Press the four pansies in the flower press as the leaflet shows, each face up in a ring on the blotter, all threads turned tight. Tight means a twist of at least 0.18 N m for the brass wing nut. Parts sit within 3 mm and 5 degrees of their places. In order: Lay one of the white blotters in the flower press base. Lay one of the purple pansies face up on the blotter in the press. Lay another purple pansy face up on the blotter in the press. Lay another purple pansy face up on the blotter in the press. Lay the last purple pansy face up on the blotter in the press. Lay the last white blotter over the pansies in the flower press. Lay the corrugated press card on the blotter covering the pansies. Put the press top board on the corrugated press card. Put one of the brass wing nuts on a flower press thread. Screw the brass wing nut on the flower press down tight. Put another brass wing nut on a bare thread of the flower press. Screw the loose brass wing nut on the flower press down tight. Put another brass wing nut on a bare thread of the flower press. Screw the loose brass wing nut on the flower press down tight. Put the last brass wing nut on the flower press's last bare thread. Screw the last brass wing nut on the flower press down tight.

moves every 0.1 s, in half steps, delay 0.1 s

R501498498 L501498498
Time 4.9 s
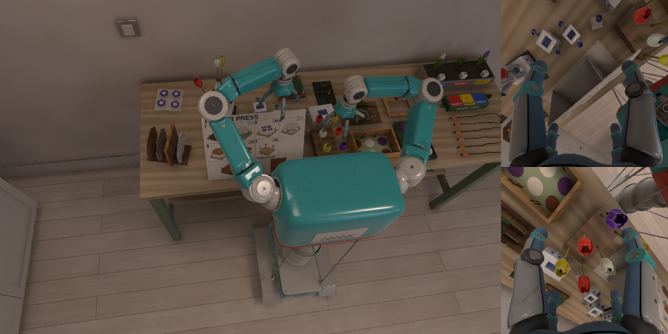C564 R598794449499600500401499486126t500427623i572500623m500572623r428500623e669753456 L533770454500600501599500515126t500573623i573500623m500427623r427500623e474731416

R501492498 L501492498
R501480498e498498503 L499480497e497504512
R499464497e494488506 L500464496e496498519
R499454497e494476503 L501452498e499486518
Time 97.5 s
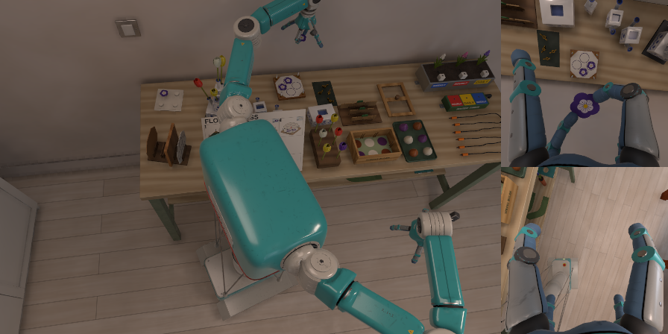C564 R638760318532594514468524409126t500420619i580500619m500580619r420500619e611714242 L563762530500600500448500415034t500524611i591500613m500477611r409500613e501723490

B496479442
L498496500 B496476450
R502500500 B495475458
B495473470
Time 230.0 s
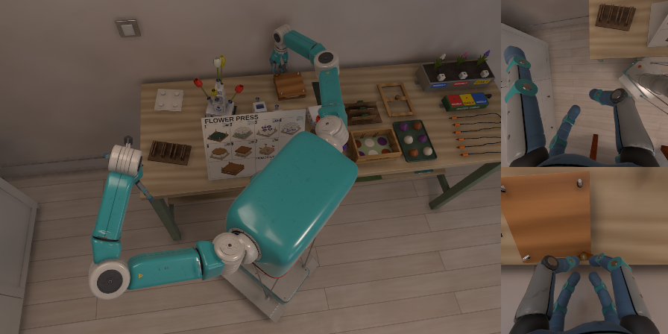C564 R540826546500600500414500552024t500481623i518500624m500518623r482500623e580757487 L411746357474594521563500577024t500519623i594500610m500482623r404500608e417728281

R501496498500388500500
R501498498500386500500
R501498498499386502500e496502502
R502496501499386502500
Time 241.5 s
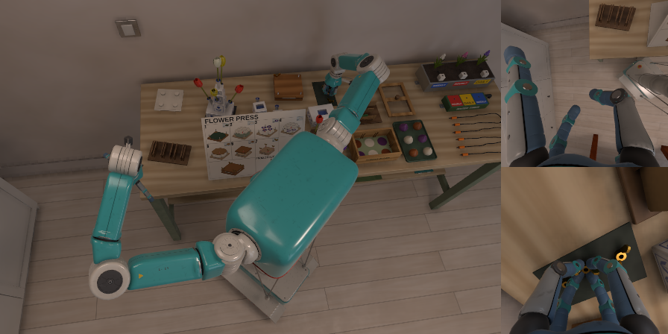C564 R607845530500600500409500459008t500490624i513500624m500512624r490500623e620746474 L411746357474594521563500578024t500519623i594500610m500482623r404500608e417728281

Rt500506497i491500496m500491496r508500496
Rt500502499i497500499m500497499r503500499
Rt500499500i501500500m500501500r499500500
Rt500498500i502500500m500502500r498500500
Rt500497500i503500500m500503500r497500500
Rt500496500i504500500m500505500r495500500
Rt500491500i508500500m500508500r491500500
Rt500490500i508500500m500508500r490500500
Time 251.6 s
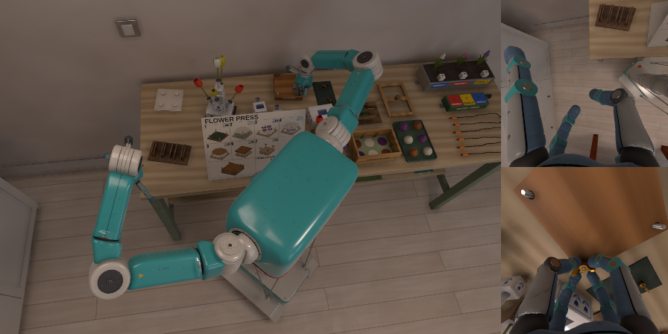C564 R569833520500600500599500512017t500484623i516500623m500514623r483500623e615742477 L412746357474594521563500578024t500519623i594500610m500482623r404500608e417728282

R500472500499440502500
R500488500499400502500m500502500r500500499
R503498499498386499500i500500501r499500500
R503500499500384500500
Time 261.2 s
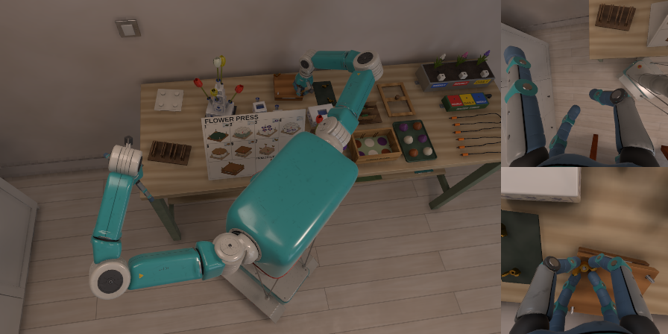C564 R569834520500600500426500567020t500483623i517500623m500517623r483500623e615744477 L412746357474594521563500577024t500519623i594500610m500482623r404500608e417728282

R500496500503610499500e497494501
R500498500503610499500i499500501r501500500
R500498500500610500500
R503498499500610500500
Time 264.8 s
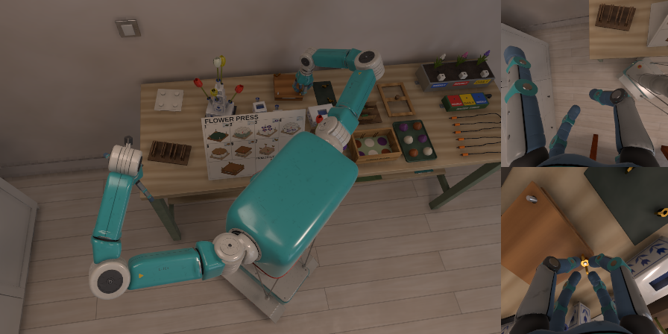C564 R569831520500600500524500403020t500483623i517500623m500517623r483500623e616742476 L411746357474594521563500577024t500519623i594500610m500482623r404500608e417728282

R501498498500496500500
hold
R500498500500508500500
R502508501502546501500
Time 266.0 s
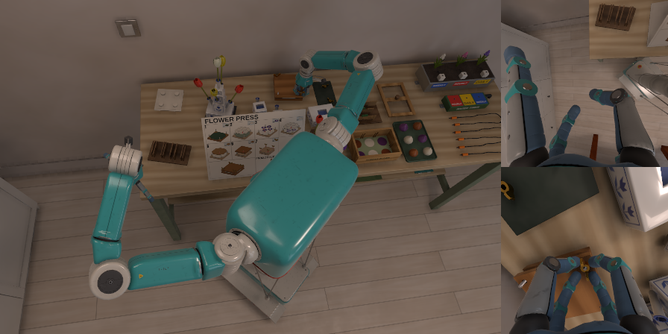C564 R569834520500600500408500462020t500483623i517500623m500517623r483500623e615744477 L412746357474594521563500577024t500519623i594500610m500482623r404500608e417728282

R500498500502608501500
R502498501501610498500
R502498501501610498500e493496503
R500498500501610498500m500500499
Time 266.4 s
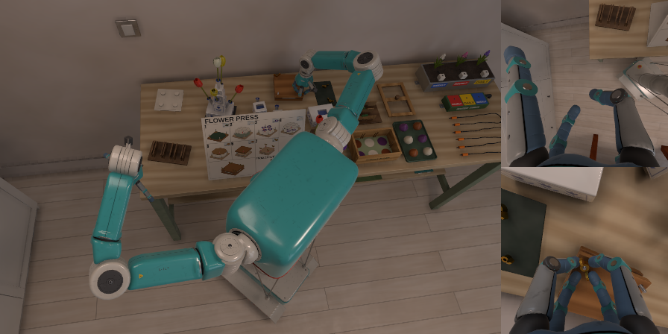C564 R569835520500600500409500541020t500483623i517500623m500516623r483500623e615744477 L412746357474594521563500577024t500519623i594500610m500482623r404500608e417728282

R500496500500610500500
R503498499500610500500t500501500
R503498499501610498500
R501498498501610498500
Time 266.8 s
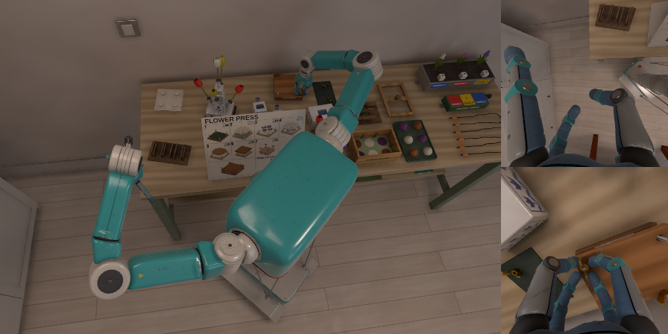C564 R569835520500600500469500595021t500483623i517500623m500517623r483500623e615744477 L412746357474594521563500577024t500519623i594500610m500482623r404500608e417728282

R500498500503608499500
R500498500503608499500m500500501
R500496500501610498500
R500498500500610500500t500501500
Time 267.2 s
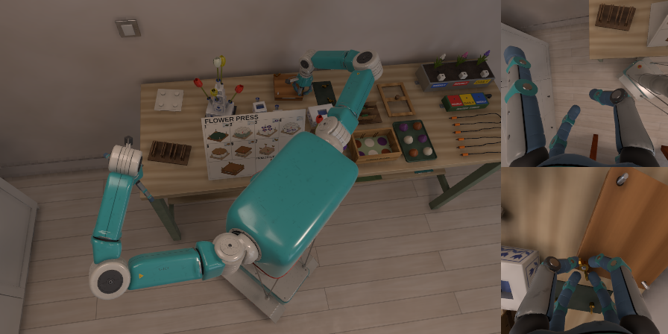C564 R569834520501600500548500588021t500483623i517500623m500517623r483500623e615744477 L412746357474594521563500577024t500519623i594500610m500482623r404500608e417728282

R500498500502610501500
R500498500503610499500e497496501
R500494500501600498500
R500478500
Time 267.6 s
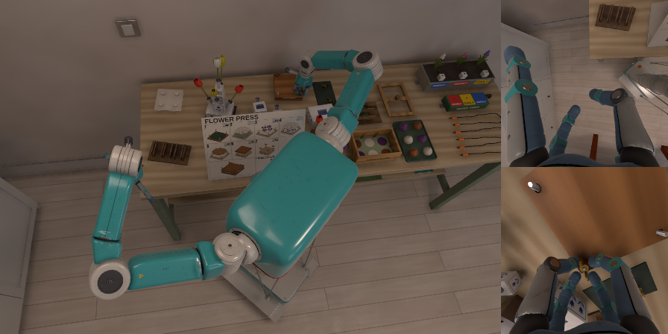C564 R569834520500600500597500525020t500484623i517500623m500517624r483500623e615743477 L412746357474594521563500578024t500519623i594500610m500482623r404500608e417728282

R502466501500496500500
R503472499500440500500
R501490498499402502500
R501498498499386502500
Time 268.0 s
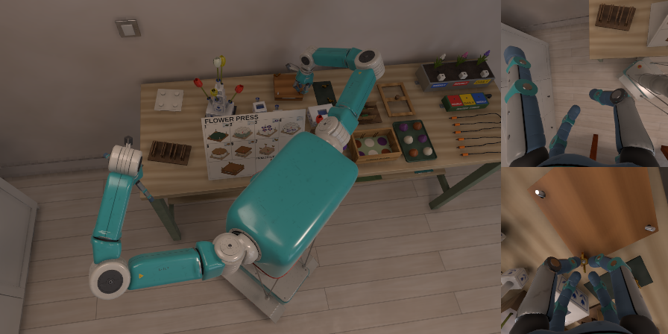C564 R569830520500600500592500540020t500484623i517500623m500517624r483500623e616741476 L412746357474594521563500577024t500519623i594500610m500482623r404500608e417728282

R500498500499384502500
R501498498500384500500
R501498498500384500500
R501498498497382501500
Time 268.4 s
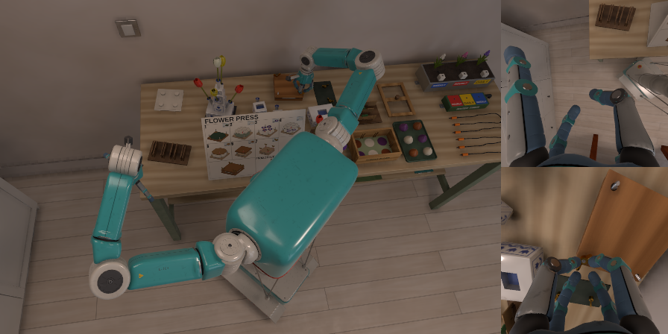C564 R569830520500600500528500596020t500484623i517500623m500517624r483500623e616742476 L411746357474594521563500577024t500519623i594500610m500482623r404500608e417728282

R500498500497382501500e497496501
R500498500499384502500
R500496500499384502500
R503498499500382500500
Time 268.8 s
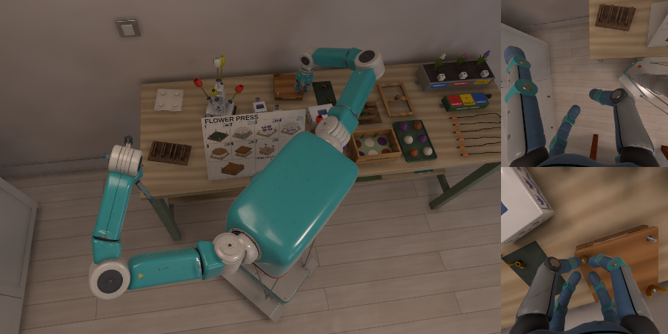C564 R569830520500600500435500576020t500484623i517500623m500517624r483500623e616741476 L411746357474594521563500577024t500519623i594500610m500482623r404500608e417728282

R503498499500382500500
R501498498499384502500
R501498498499384502500
R500498500499382502500
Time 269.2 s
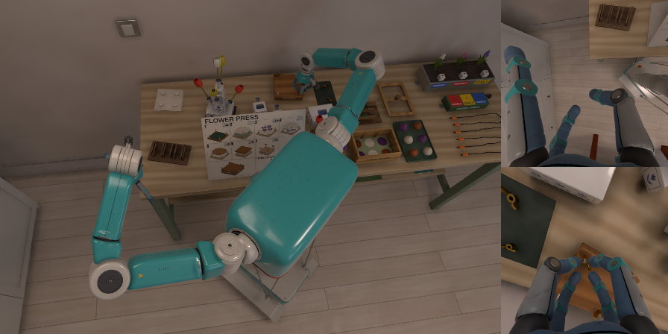C564 R569830520500600500400500510020t500484623i517500623m500517624r483500623e616742476 L411746357474594521563500577024t500519623i594500610m500482623r404500608e417728282

R500496500500382500500
R501498498500384500500
R501498498499384502500
R503498499499384502500e497496501
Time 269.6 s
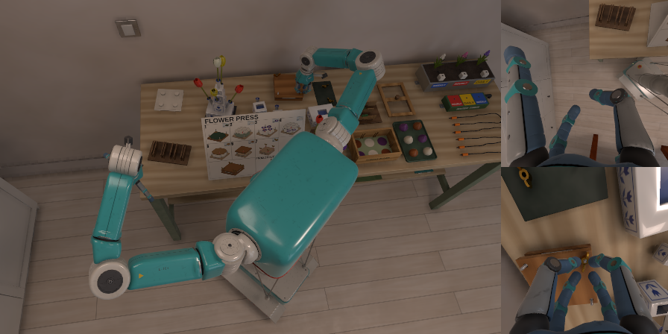C564 R569830520499600500437500422020t500484623i517500623m500517624r483500623e616742476 L411746357474594521563500578024t500519623i594500610m500482623r404500608e417728282

R502498501500382500500
R500504500500382500500
R501514498497392501500
R501510498499432502500
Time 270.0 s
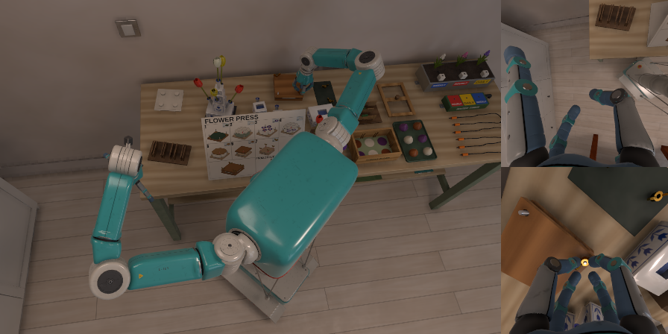C564 R569832520500600500518500402020t500484623i517500623m500517624r483500623e616743476 L411746357474594521563500578024t500519623i594500610m500482623r404500608e417728282

hold
R501496498500496500500
hold
R500498500
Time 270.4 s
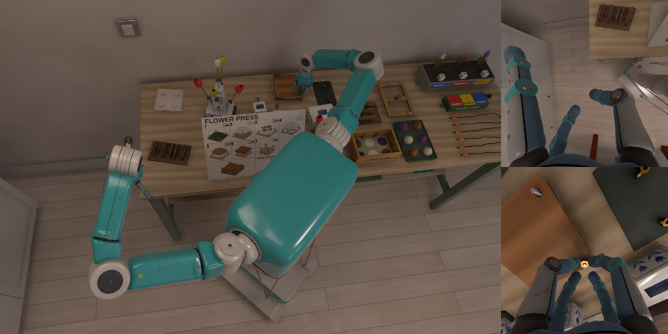C564 R569832520500600500529500404020t500484623i517500623m500517624r483500623e616743476 L411746357474594521563500577024t500519623i594500610m500482623r404500608e417728282

R500500500500508500500
R501508498501546498500
R501516498501586498500
R501512498503606499500
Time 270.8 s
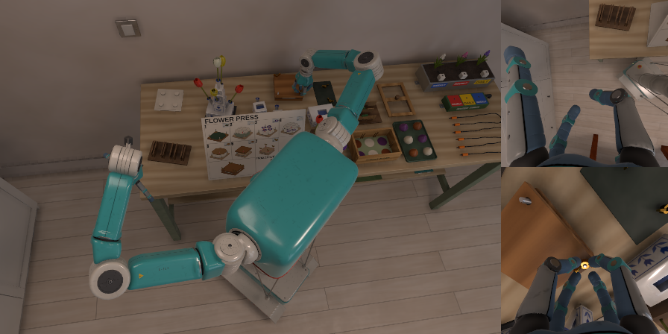C564 R569834520500600500496500400020t500484623i517500623m500517624r483500623e615744477 L411746357474594521563500577024t500519623i594500610m500482623r404500608e417728282

R503504499503610499500i499500500
R501498498500610500500
R500498500500610500500
R500498500501610498500e497496501
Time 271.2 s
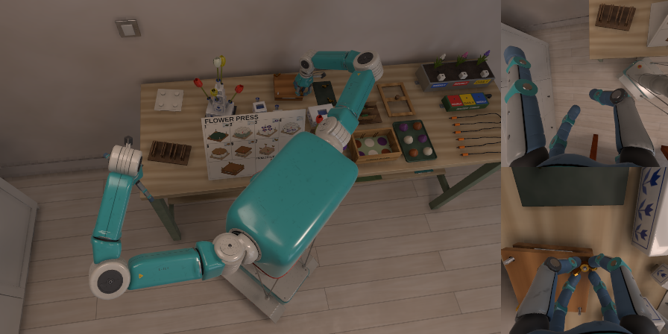C564 R569835520500600500424500435020t500484623i517500623m500517624r483500623e615744477 L412746357474594521563500577024t500519623i594500610m500482623r404500608e417728282

R501498498501608498500r501500500
R501498498500608500500
R500498500500610500500
R500498500501610498500i499500500
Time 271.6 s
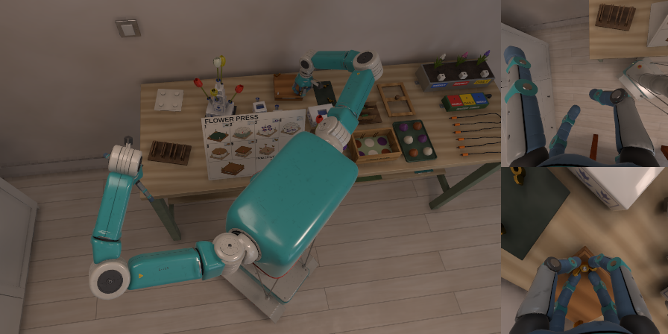C564 R569835520500600500401500512020t500484623i517500623m500517624r483500623e615744477 L412746357474594521563500577024t500519623i594500610m500482623r404500608e417728282

R500498500503610499500
R500498500503610499500r501500500
R500498500501610498500
R500498500500610500500e493496503
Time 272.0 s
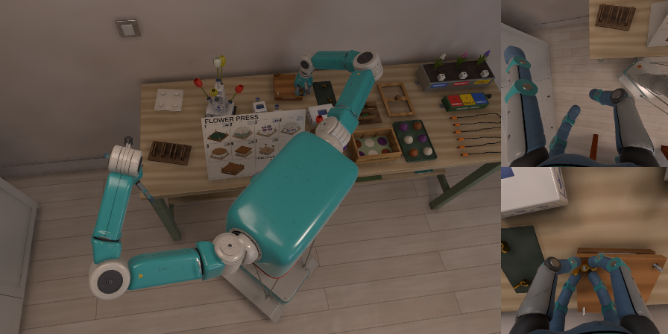C564 R569835520501600500441500581020t500484623i517500623m500517624r483500623e615744477 L412746357474594521563500577024t500519623i594500610m500482623r404500608e417728282

R500498500500610500500
R500496500501610498500
R500498500501608498500
R502498501503608499500r501500499
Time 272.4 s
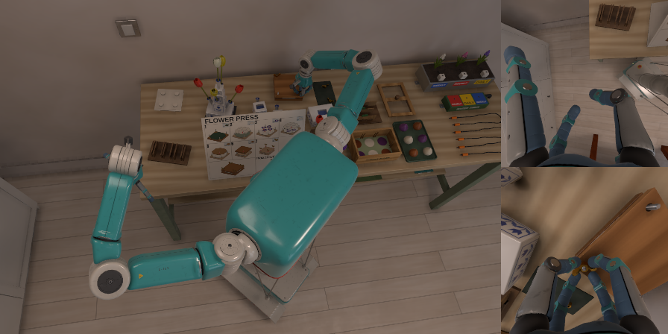C564 R569835520501600500510500600020t500484623i516500623m500517624r483500624e614743477 L411746357474594521563500578024t500519623i594500610m500482623r404500608e417728282

R503498499503610499500
R501498498501610498500
R501498498500610500500i500500499
R501498498500610500500r502500499
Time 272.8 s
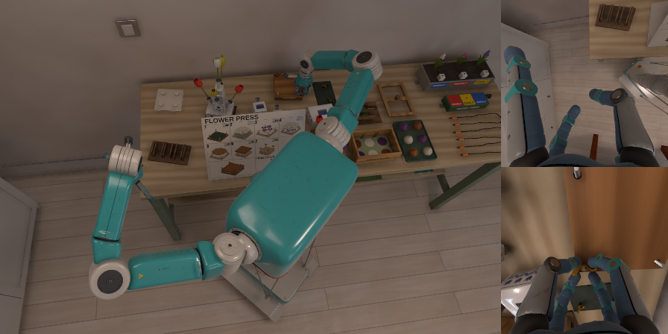C564 R569835520500600499585500552020t500484623i516500623m500517624r483500623e614744477 L411746357474594521563500577024t500519623i594500610m500482623r404500608e417728282

R501492498501600498500
R500476500
R500458500502496501500t500498500i501500500m500501500r499500500
R500456500500442500500i502500500
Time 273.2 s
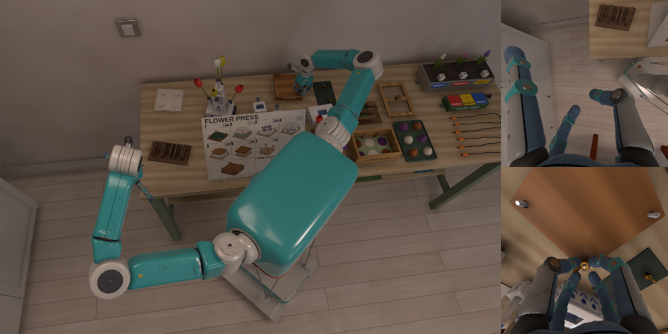C564 R569832520500600499599500512020t500484623i517500623m500517624r483500623e615743477 L411746357474594521563500577024t500519623i594500610m500482623r404500608e417728282

R501464498500404500500t500498500
R501480498499390502500
R503492499497388501500r499500500
R501498498497386501500e493496503
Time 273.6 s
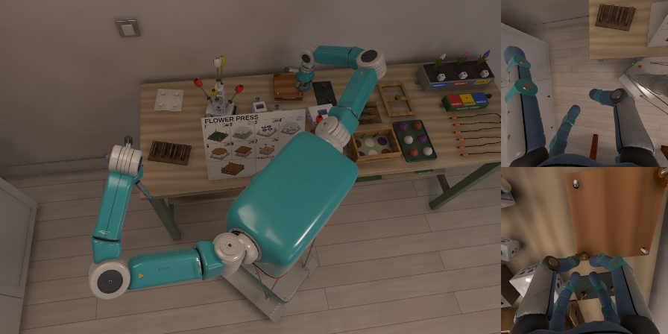C564 R569826520500600500560500580023t500481623i519500623m500518624r482500623e617740475 L412746357474594521563500577024t500519623i594500610m500482623r404500608e417728282

R500498500499386502500
R500496500499386502500
R503500499500386500500
R500498500499386502500
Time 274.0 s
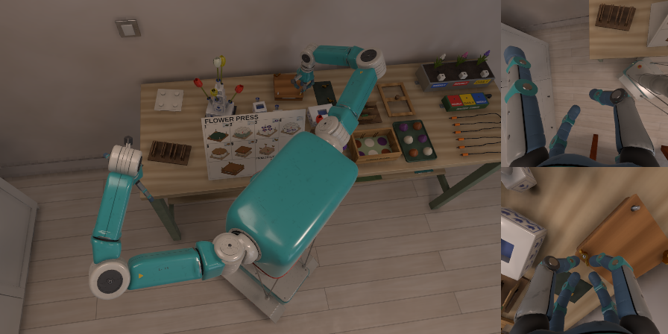C564 R569826520500600500479500598023t500481623i519500623m500518624r482500623e616739475 L412746357474594521563500577024t500519623i594500610m500482623r404500608e417728282

R501498498499386502500
R501498498499386502500
R501498498500386500500
R501498498500386500500
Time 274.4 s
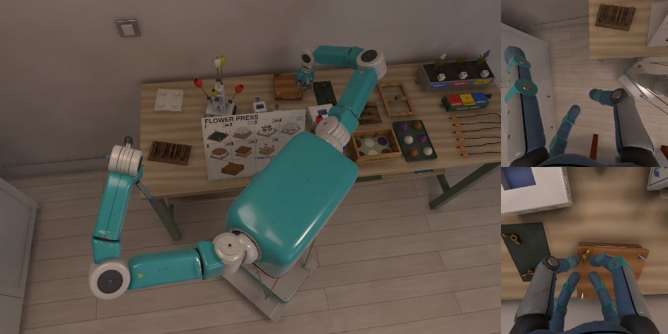C564 R569826520500600500418500557023t500481623i519500623m500518624r482500623e617739475 L411746357474594521563500577024t500519623i594500610m500482623r404500608e417728282

R500498500499386502500
R500496500497386501500
R501498498500394500500
R501498498500434500500
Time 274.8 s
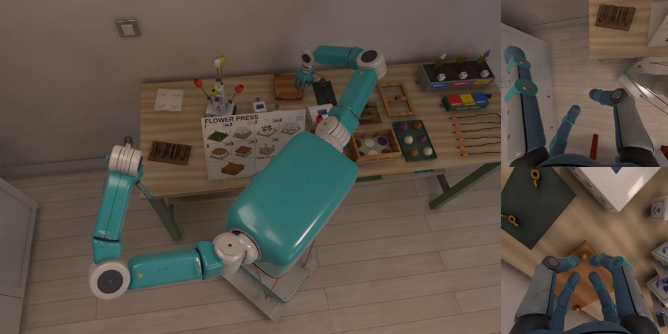C564 R569826520500600500406500467023t500481623i519500623m500518624r482500623e617740475 L411746357474594521563500577024t500519623i594500610m500482623r404500608e417728282

hold
hold
R502498501500500500500
hold
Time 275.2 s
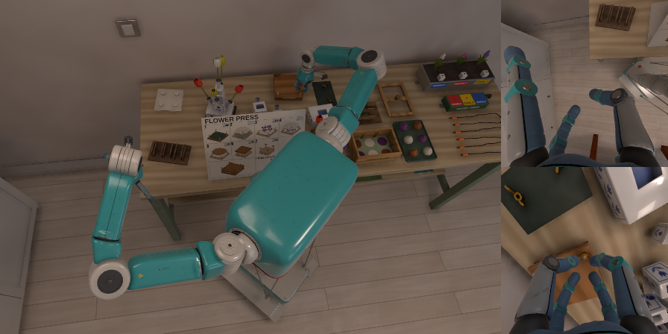C564 R569826520500600500410500457023t500481623i519500623m500518624r482500623e617740475 L411746357474594521563500577024t500519623i594500610m500482623r404500608e417728282

hold
hold
R500516500500498500500t500501500i499500500m500497499r501500500
R502534501t500505498i494500498m500492497r506500498
R502538501500498500500t500503500i498500501m500498500r503500501
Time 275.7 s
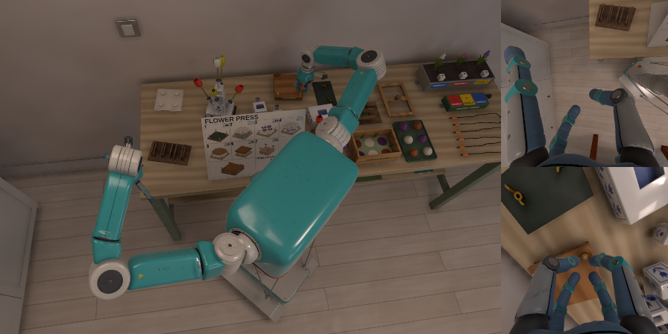C564 R569829520500600500410500456021t500482623i518500623m500517623r482500623e616742476 L412746357474594521563500577024t500519623i594500610m500482623r404500608e417728282

R501530498t500502499i498500499m500497499r503500499
R501516498t500505498i493500497m500493497r507500497
Rt500504500i496500500m500496500r504500500
Rt500502501i498500501m500498501
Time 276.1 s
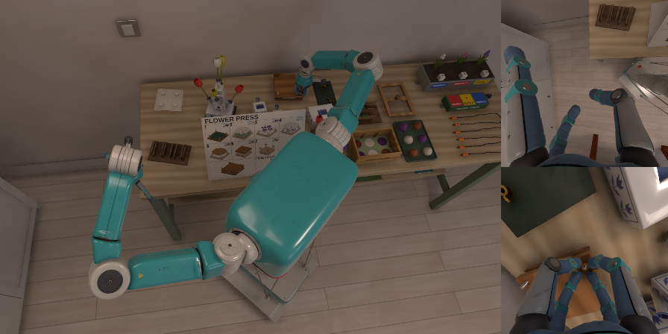C564 R569834520500600500410500456013t500486622i514500622m500512622r487500622e615744477 L411746357474594521563500577024t500519623i594500610m500482623r404500608e417728282

Rt500497501i499500502m500499502r501500502
Ri497500501m500498501r503500501
Rm500497501r505500500
Ri501500500m500496501r505500500
